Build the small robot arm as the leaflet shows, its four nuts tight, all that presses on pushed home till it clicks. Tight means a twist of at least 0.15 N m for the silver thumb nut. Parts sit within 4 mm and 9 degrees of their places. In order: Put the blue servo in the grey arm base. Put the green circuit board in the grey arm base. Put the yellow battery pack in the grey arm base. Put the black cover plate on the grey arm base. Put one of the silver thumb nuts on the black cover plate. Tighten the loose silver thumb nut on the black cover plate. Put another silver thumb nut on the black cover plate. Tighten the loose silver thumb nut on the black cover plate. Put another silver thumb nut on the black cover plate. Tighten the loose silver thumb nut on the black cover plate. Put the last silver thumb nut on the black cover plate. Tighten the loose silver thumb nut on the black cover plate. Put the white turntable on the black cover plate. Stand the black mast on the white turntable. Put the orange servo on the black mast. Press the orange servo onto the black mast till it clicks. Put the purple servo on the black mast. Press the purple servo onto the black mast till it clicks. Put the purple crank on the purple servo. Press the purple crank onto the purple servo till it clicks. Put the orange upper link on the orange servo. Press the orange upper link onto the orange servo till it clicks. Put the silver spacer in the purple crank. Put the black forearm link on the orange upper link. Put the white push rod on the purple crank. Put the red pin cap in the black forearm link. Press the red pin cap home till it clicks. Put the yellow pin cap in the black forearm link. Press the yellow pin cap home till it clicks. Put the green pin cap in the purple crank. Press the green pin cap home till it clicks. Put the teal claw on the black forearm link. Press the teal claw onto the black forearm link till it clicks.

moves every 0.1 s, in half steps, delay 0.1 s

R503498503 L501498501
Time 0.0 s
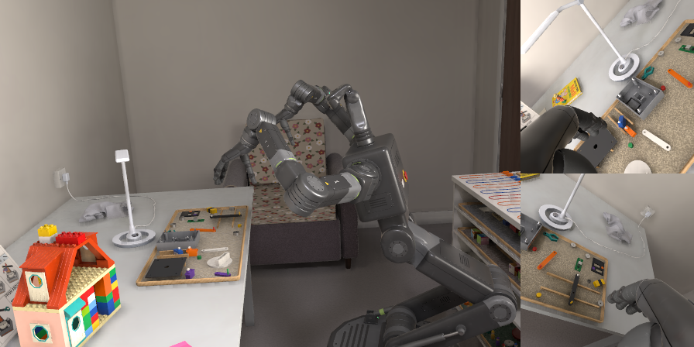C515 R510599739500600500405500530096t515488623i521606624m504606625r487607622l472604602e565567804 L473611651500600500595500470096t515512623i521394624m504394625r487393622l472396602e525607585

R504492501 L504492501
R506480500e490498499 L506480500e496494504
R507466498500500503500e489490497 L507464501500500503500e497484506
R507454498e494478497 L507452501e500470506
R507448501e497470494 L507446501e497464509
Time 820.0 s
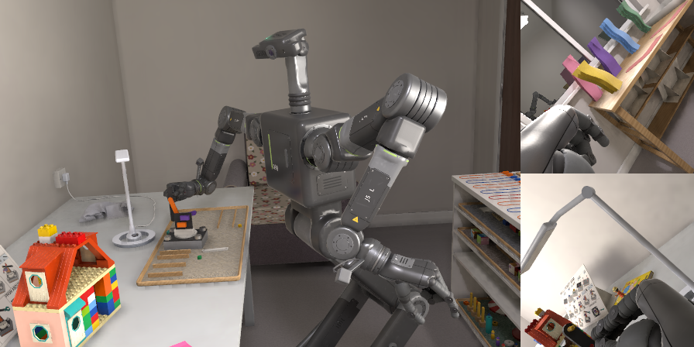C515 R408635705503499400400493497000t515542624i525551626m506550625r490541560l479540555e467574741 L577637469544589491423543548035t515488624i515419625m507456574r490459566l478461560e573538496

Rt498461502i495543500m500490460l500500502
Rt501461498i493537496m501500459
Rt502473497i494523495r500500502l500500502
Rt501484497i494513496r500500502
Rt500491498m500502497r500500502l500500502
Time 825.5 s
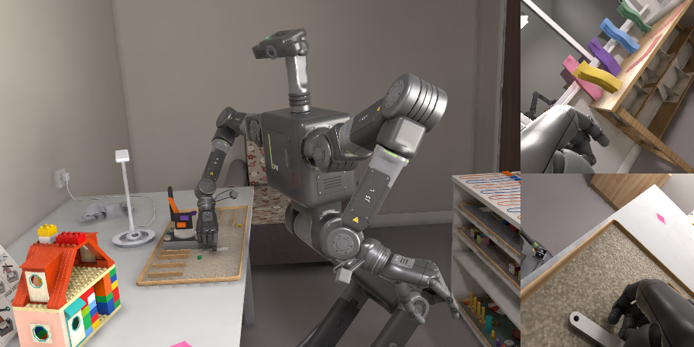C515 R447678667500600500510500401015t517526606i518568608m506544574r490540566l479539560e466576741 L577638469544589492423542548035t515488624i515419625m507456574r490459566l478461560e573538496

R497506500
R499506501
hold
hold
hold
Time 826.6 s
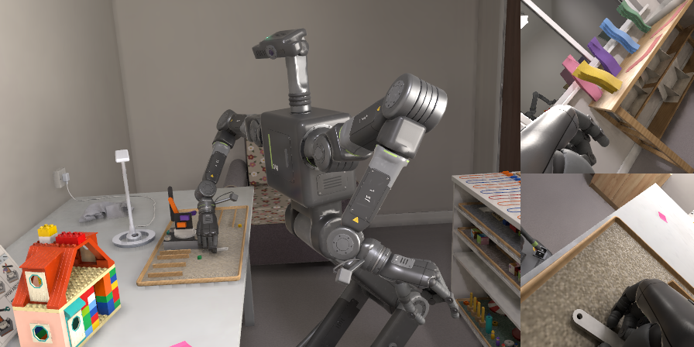C515 R447680667500600500510500401008t517530606i518563608m506543574r490540566l479539560e466579741 L577638469544589492423542548035t515488624i515419625m507456574r490459566l478461560e573538496

Rt500502500i500495500
Rt500503500i500495500
Rt501500500i500499500
Rt501504497i501495497m500500499r500500499l500500499
Rt501510494i502489493m500500497r500500497l501500497
Rt501514492i503486491
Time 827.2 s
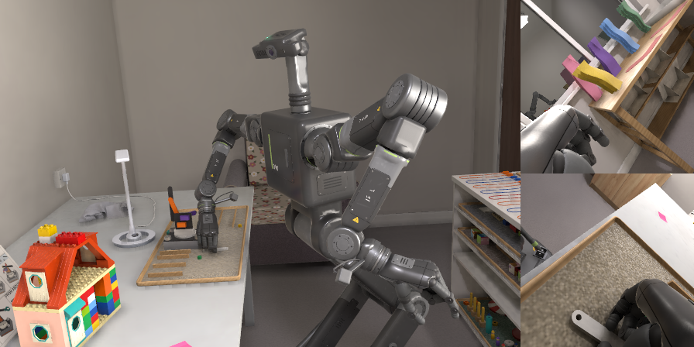C515 R447680667500600500510500401005t518532607i518560608m506543574r490540566l479539560e466579741 L577638469544589492423542548035t515488624i515419625m507456574r490459566l478461560e573538496

R499496499t501514493m500500497r500500497l501501497
R499490499t501515492i503484491m500500497r500500497l501500497
R499484499m500500497l500500498
R497478500m500500497r500500497l500500498
R497476500
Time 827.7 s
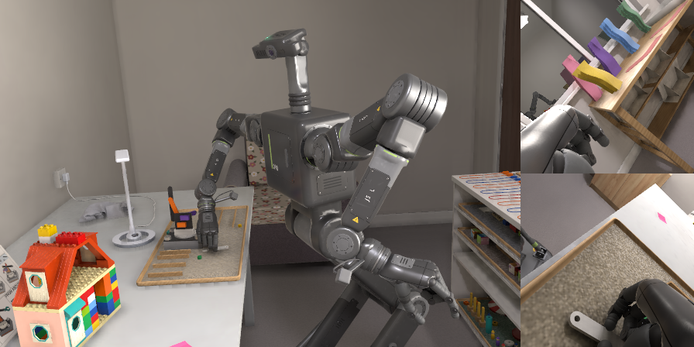C515 R447678667500600500510500401003t518533606i520559608m506544569r490540561l479539555e466577741 L577638469544589492423542548035t515488624i515419625m507456574r490459566l478461560e573538496

R499478499m500500497r500501497l500501498
R500486500
R497494500m500500497r500501498l500501498
hold
hold
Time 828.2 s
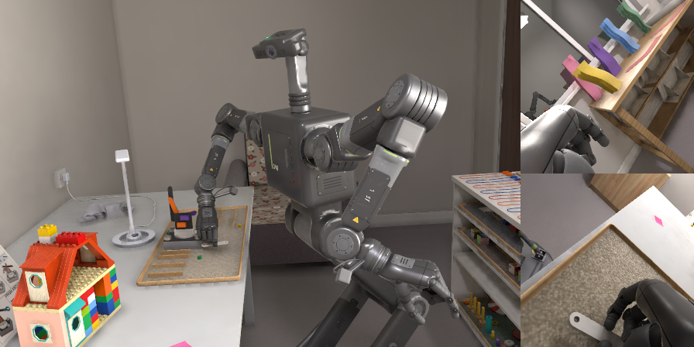C515 R447674667500600500510500401003t518533606i520559609m506544565r490541558l479541553e465572741 L577638469544589492423542548035t515488624i515419625m507456574r490459566l478461560e573538496

Rm500501499r499501499l500501499
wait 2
R499500501
hold
Rt502515492r500501499
hold
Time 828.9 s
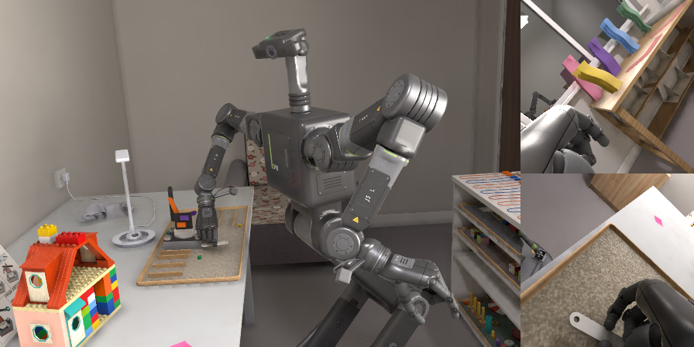C515 R447674667500600500510500401004t518533606i520559609m506545563r490542556l478542551e465572741 L577638469544589492423542548035t515488624i515419625m507456574r490459566l478461560e573538496

hold
R497486500497504494500
R496470502497506489500
R493458504495510479500
R494456506495514470500
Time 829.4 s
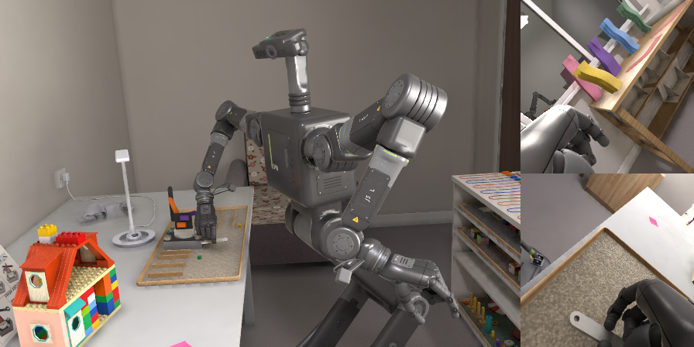C515 R447670667505600499507498400004t518533607i520559609m506545563r490543556l478542551e465570740 L577637469544589492423542548035t515488624i515419625m507456574r490459566l478461560e573538496

R493452510494518466500
R493450513494520466500
R492452514492522468500
R490454516494522469500
R491456519494522469500
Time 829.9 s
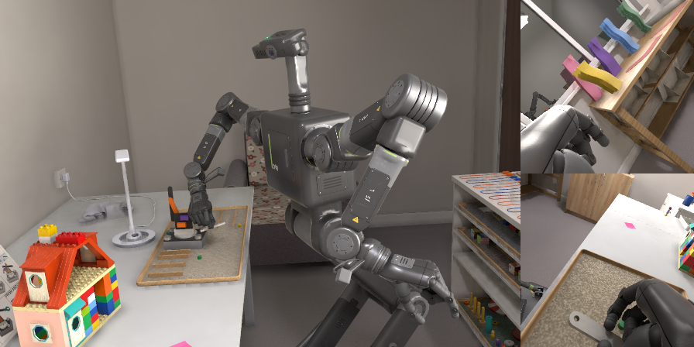C515 R446658670532594489489492401004t518533607i520559609m506545563r490543556l478542551e467562740 L577638469544589492423542548035t515488624i515419625m507456574r490459566l478461560e573538496

R491458521494524469500
R488460522492526470500
R488462524492526470500
R488462524491526472500
R485464524491526472500
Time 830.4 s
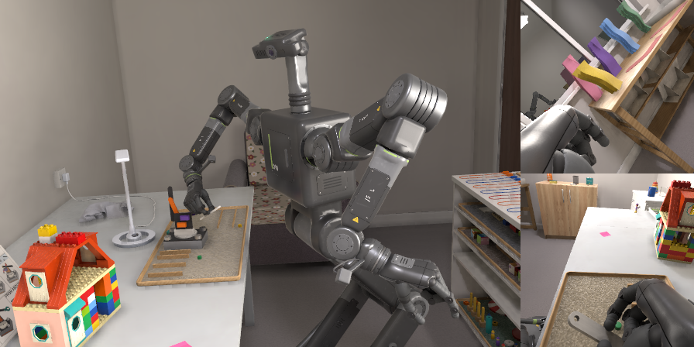C515 R445647675551582474465492407004t518533607i520559609m506545563r490543556l478542551e469556740 L577637469544589492423542548035t515488624i515419625m507456574r490459566l478461560e573538496

R484468526491528472500
R485470527491528475500
R485472527491528475500
R484474529491528475500
R482478530490528476500
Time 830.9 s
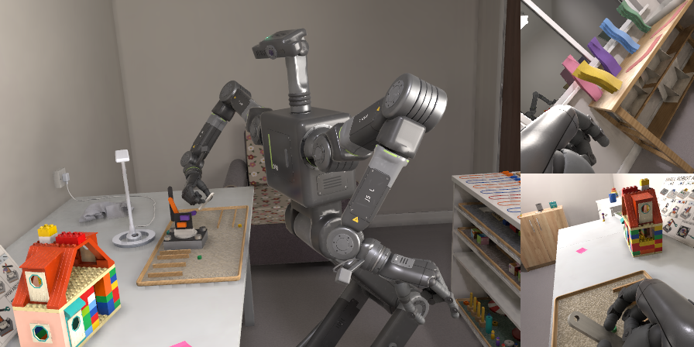C515 R442638681559566453442495419004t518533607i520559609m506545563r490543556l478542551e471551740 L577637469544589492423542548035t515488624i515419625m507456574r490459566l478461560e573538496

R482478530490530476500
R482480530490530476500
R481482529490530479500
R481486529490530479500
R480488530487530479500
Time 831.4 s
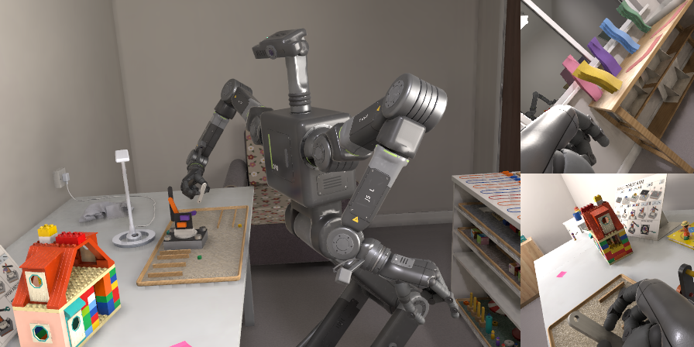C515 R437632688555549432422501438004t518533607i520559609m506545563r490543556l478542551e473549739 L577637469544589492423542548035t515488624i515419625m507456574r490459566l478461560e573538496

R480490530487530479500
R478492529488532480500
R477494530488532480500
R478496529487532482500
R477498527485530481500
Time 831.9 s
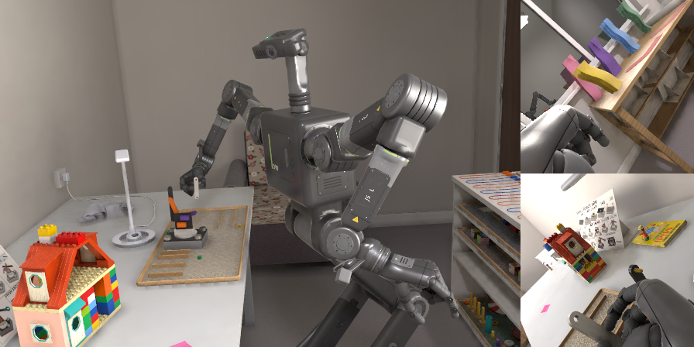C515 R431630696540532414409510461004t518533607i520559609m506545563r490543556l478542551e473550740 L577637469544589492423542548035t515488624i515419625m507456574r490459566l478461560e573538496

R474502528485530481500
R474504528484532482500
R472508526485532483500
R471510525483530483500
R468514522483530483500
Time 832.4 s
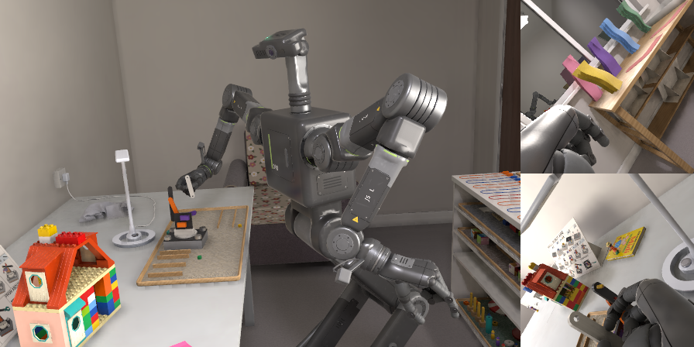C515 R425630702521516404404520483004t518533607i520559609m506545563r490543556l478542551e473553741 L577637469544589491423542548035t515488624i515419625m507456574r490459566l478461560e573538496

R465520516483530483500
R465524508483528481500
R464524488485524481500
R468524470488520480500
R479514458493512487500
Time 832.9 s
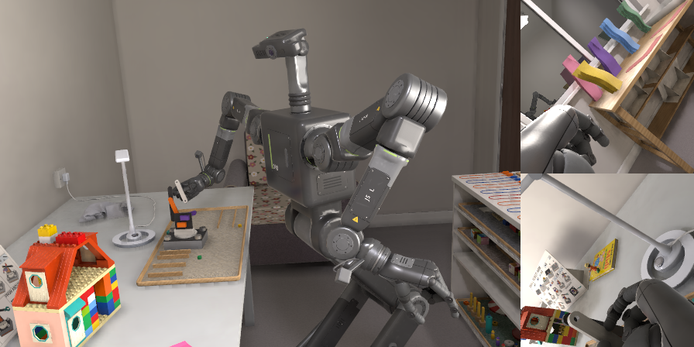C515 R415635704496498400407536503004t518533607i520559609m506545563r490543556l478542551e471560742 L577637469544589491423543548035t515488624i515419625m507456574r490459566l478461560e573538496

R489504459
R495498473501500499500
hold
hold
R500500500
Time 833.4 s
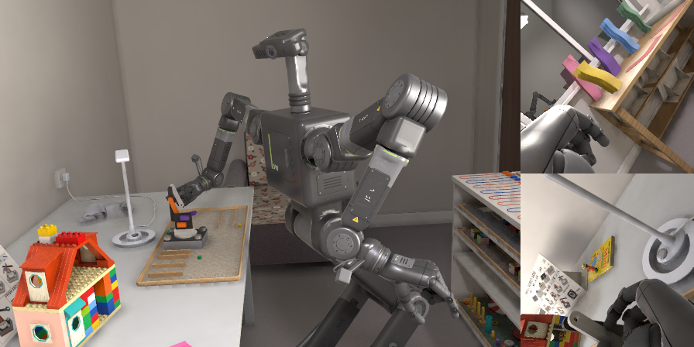C515 R413636698492497400409540506004t518533607i520559609m506545563r490543556l478542551e471561742 L577637469544589492423542548035t515488624i515419625m507456574r490459566l478461560e573538496

hold
R497502497499500501500
R493504493496498504500
R491504492494498506500
hold
R497500497
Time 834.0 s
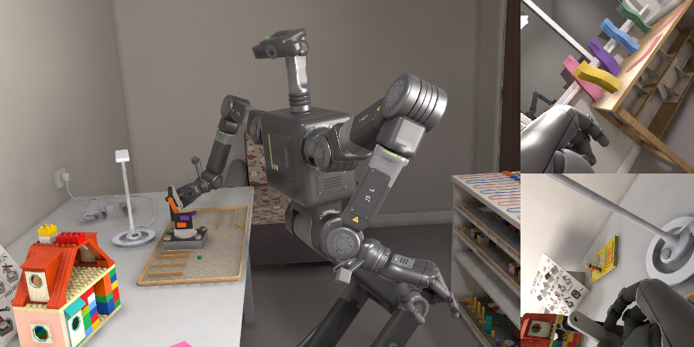C515 R412637697494494400407538504004t518533607i520559609m506545563r490543556l478542551e470563742 L577637469544589491423543548035t515488624i515419625m507456574r490459566l478461560e573538496

hold
hold
hold
R497498497t503515492i502484489
R497498494499500501500
R497498494
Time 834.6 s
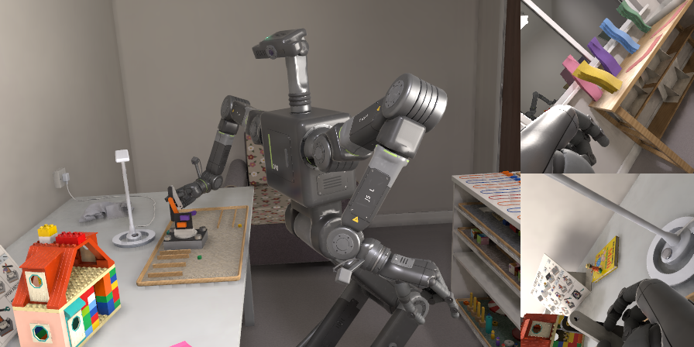C515 R412637697493494400407537504004t519533607i519559609m506545563r490543556l478542551e470564742 L577637469544589491423542548035t515488624i515419625m507456574r490459566l478461560e573538496

R497498494i503485490
R497498494
R498498493
hold
R497498494
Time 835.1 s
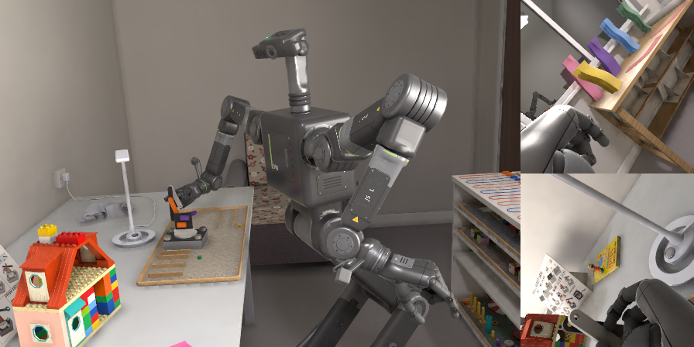C515 R412637696493493400407537504004t520532607i520558608m506545563r490543556l478542551e470564742 L577637469544589491423543548035t515488624i515419625m507456574r490459566l478461560e573538496

hold
hold
hold
R500500500500496503500
R501500501499490507500
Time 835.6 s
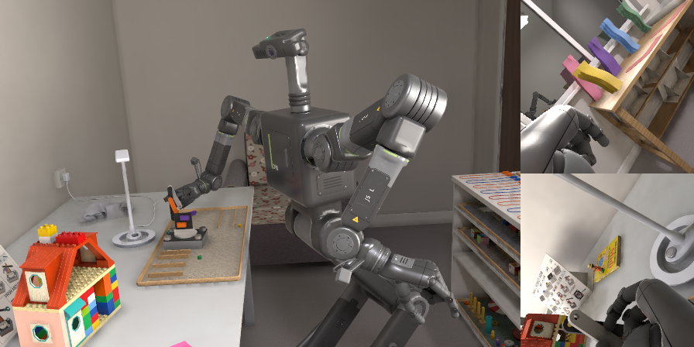C515 R411636695494493400407537503004t520532607i520558608m506545563r490543556l478542551e470564742 L577637469544589491423542548035t515488624i515419625m507456574r490459566l478461560e573538496

R500500500499490507500
hold
R497500500501498501500
hold
R499498499500500500500
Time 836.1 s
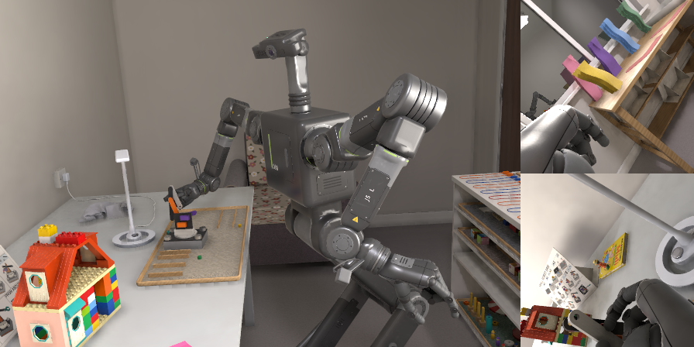C515 R412637695499493400406533498004t520532607i520558608m506545563r490543556l478542551e470566742 L577637469544589491423542548035t515488624i515419625m507456574r490459566l478461560e573538496

hold
hold
R499500499
hold
hold
hold
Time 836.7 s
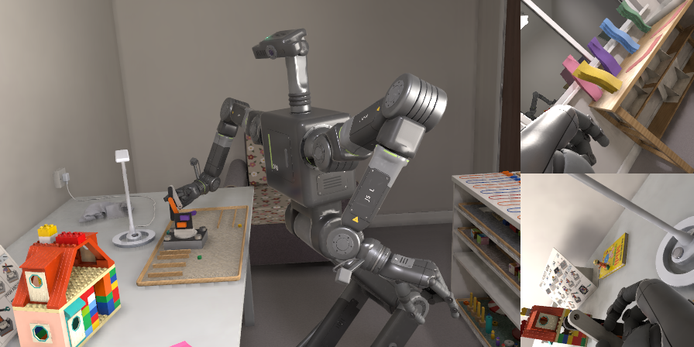C515 R412637695499493400406533498004t520532607i520558608m506545563r490543556l478542551e470566742 L577637469544589491423543548035t515488624i515419625m507456574r490459566l478461560e573538496

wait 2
R497498500
hold
R499498499
hold
R501500499
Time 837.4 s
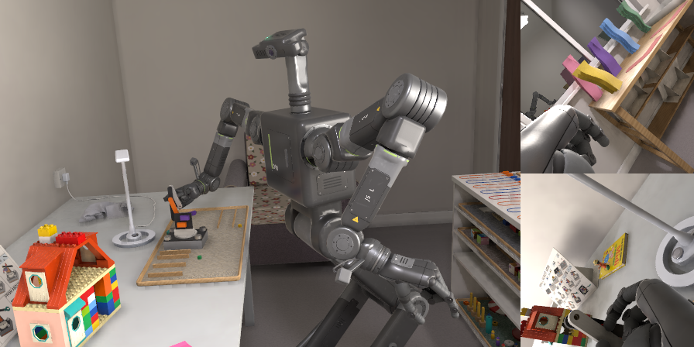C515 R412636695499493400406533498004t520532607i520558608m506545563r490543556l478542551e470566742 L577637469544589491423543548035t515488624i515419625m507456574r490459566l478461560e573538496

hold
hold
R499500499
R497502500
R496502499
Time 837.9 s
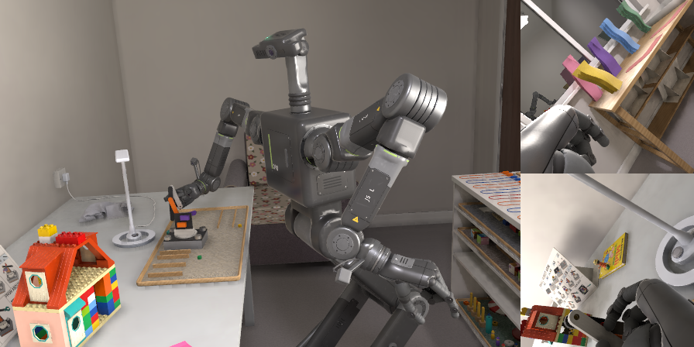C515 R412637695499493400406533498004t520532607i520558608m506545563r490543556l478542551e470566742 L577637469544589491423542548035t515488624i515419625m507456574r490459566l478461560e573538496

R496500499
hold
R497496500
hold
R499496499
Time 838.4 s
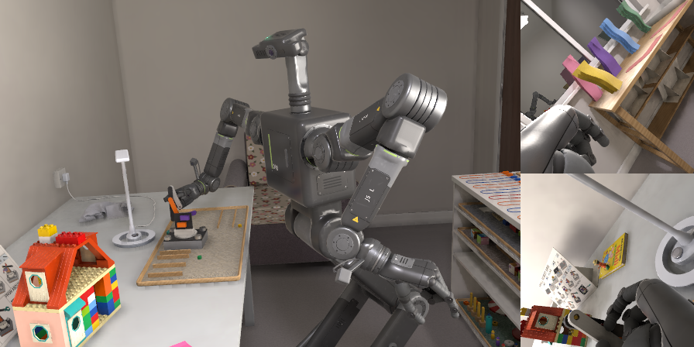C515 R412637695499493400406533498004t520532607i520558608m506545563r490543556l478542551e470566742 L577637469544589491423543548035t515488624i515419625m507456574r490459566l478461560e573538496

R500498497
R501498499
hold
R500500500
R499502499
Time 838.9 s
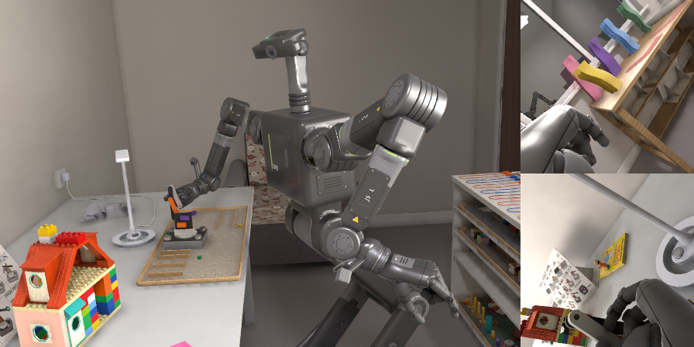C515 R412636695499493400406533498004t520532607i520558608m506545563r490543556l478542551e470566742 L577637469544589491423542548035t515488624i515419625m507456574r490459566l478461560e573538496

hold
hold
hold
hold
hold
R503498497503498497500
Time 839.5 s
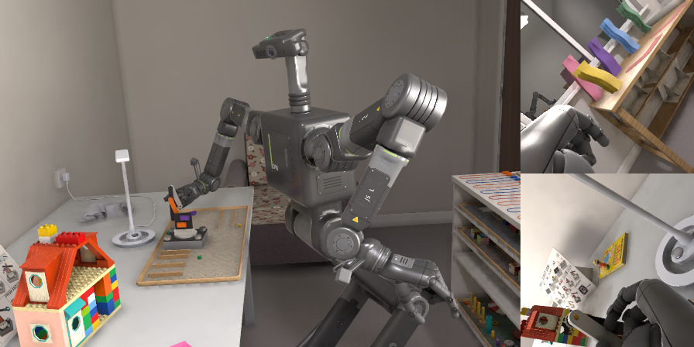C515 R412637695499493400406533498004t520532607i520558608m506545563r490543556l478542551e470566742 L577637469544589491423542548035t515488624i515419625m507456574r490459566l478461560e573538496

R508498494506496494500
R513498495510494493500
R514500497510494493500
R516502498510496490500
R514502500508496491500
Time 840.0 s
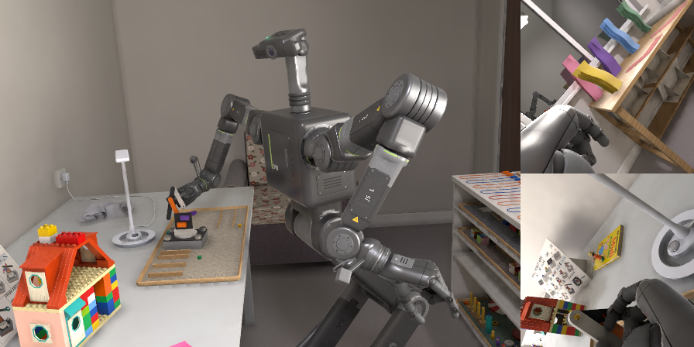C515 R415637694503498400408538497004t520532607i520558608m506545563r490543556l478542551e470563742 L577637469544589491423542548035t515488624i515419625m507456574r490459566l478461560e573538496

R513502501508496491500
R511504500505496491500
hold
R501502499
Rt500516491
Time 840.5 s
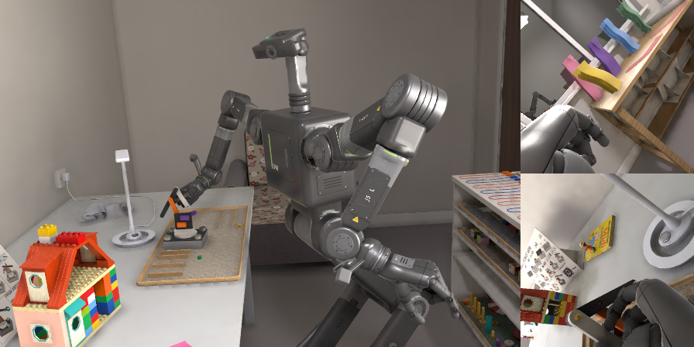C515 R418638694505503400410544497004t520532607i520558608m506545563r490543556l478542551e471559741 L577637469544589491423543548035t515488624i515419625m507456574r490459566l478461560e573538496

hold
hold
hold
R506500497498502493500
R513504495498504487500
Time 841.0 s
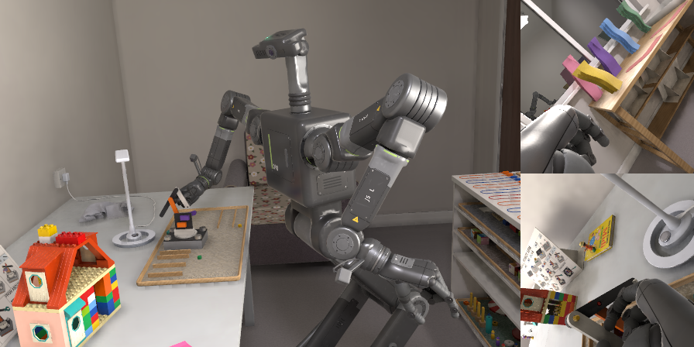C515 R418638694505503400410544496004t519533607i520558608m506545563r490543556l478542551e471559741 L577637469544589492423542548035t515488624i515419625m507456574r490459566l478461560e573538496

R514506497500502486500
R511506497500500489500
R508508497500500492500
R510510498500500492500
R510510498500498492500
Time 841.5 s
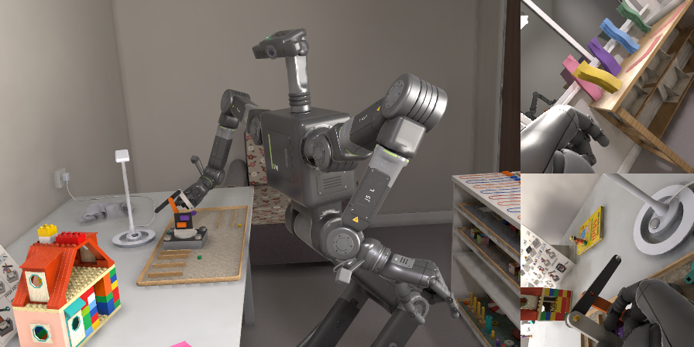C515 R422640694504501400415553497004t519533607i520558608m506545563r490543556l478542551e471558741 L577637469544589492423542548035t515488624i515419625m507456574r490459566l478461560e573538496

R508510500500498492500
R506510500500500492500
R506510500500500492500
hold
hold
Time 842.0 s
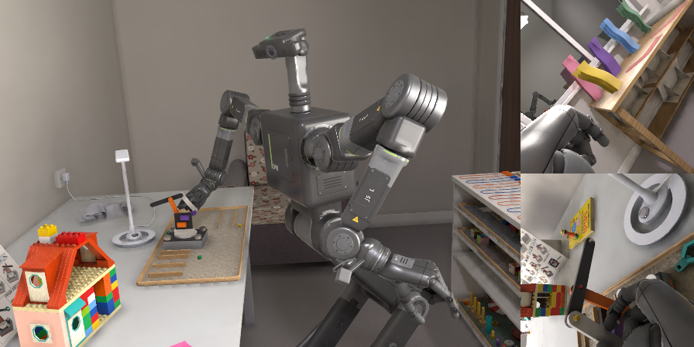C515 R424643694505500400419559496004t519533607i520558608m506545563r490543556l478542551e470558741 L577637469544589491423542548035t515488624i515419625m507456574r490459566l478461560e573538496

hold
R499500499
R497500497501502499500
R498500496499504499500
R498500496494504500500
R498500496492504500500
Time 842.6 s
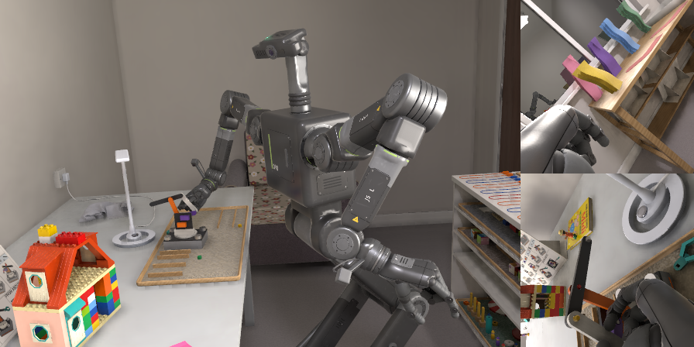C515 R424643693503500400420560497004t519533607i520558608m506545563r490543556l478542551e470558741 L577637469544589491423542548035t515488624i515419625m507456574r490459566l478461560e573538496

R498500496492506500500
R498500496494506500500
hold
hold
hold
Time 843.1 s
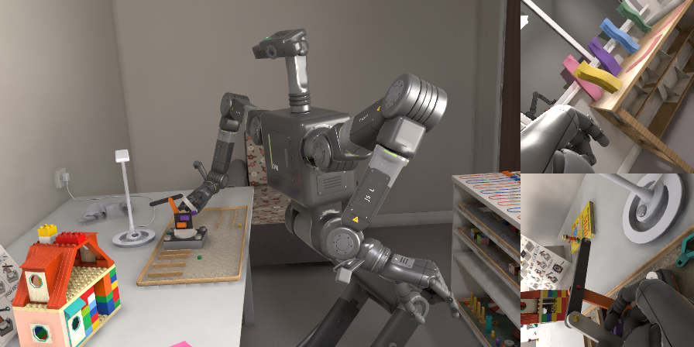C515 R424643693499495400419559497004t519533607i520558608m506545563r490543556l478542551e470561741 L577637469544589491423542548035t515488624i515419625m507456574r490459566l478461560e573538496

R497498497499500499500
R497498494496502499500
R498500493494504500500
R500500492494504500500
R500500492494504500500
R498500493494504500500
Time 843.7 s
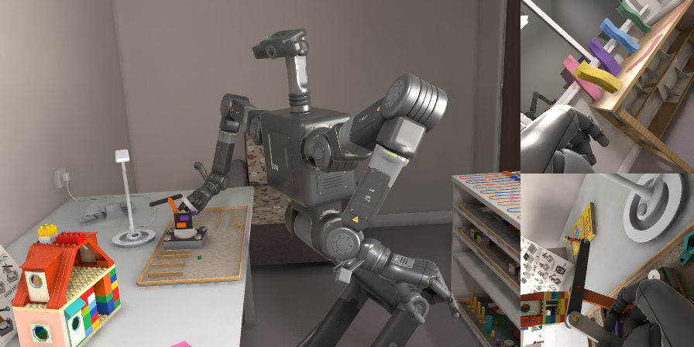C515 R424643692498492400420559497004t519533607i520558608m506545563r490543556l478542551e470562742 L577637469544589491423542548035t515488624i515419625m507456574r490459566l478461560e573538496

R497500494494502500500
hold
hold
hold
hold
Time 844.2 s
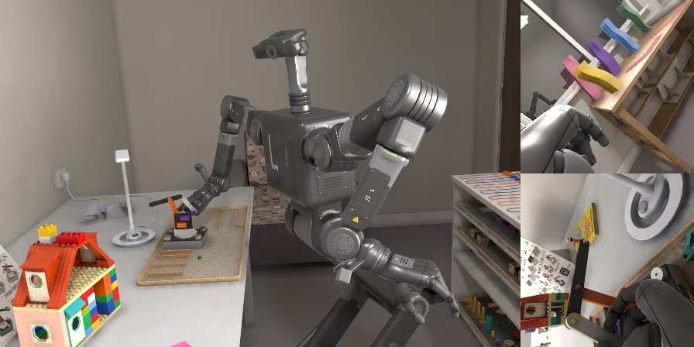C515 R424643691496488401419559496004t519532607i520558608m506545563r490543556l478542551e470563742 L577637469544589491423542548035t515488624i515419625m507456574r490459566l478461560e573538496

R500500497497502500500
R498500496492506500500
R498500496490508502500
hold
Rt502516491i501485491
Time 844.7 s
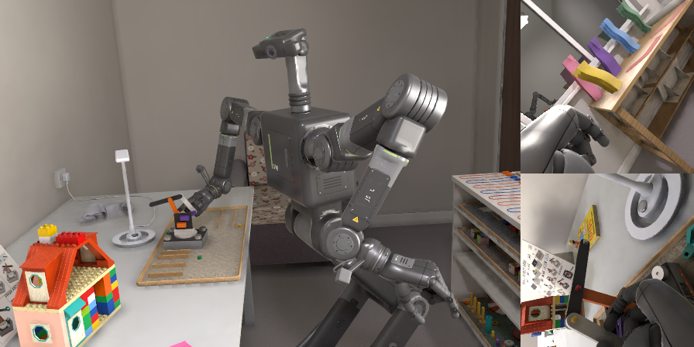C515 R423642690493484402419558496004t519532607i520558608m506545563r490543556l478542551e469565742 L577637469544589492423542548035t515488624i515419625m507456574r490459566l478461560e573538496

R499498499
hold
hold
hold
R499500501t503519488i503483488
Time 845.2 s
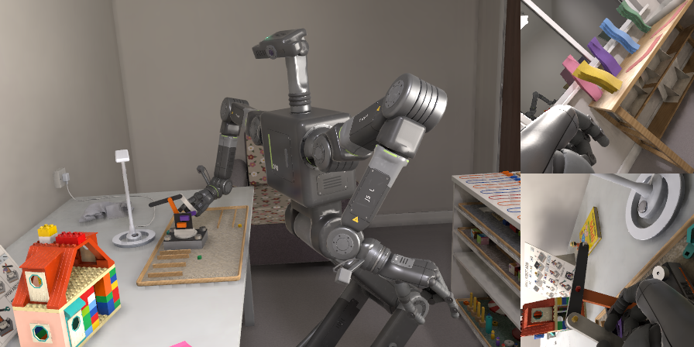C515 R423642690492483402419558496004t519532607i519558608m506545563r490543556l478542551e469565742 L577637469544589492423542548035t515488624i515419625m507456574r490459566l478461560e573538496

R499500504t502518489i502484489
R499500504t501507497i501494497
Rt501499500i501500500
R500498500t500498500i500501500
Rt500498500i500503500
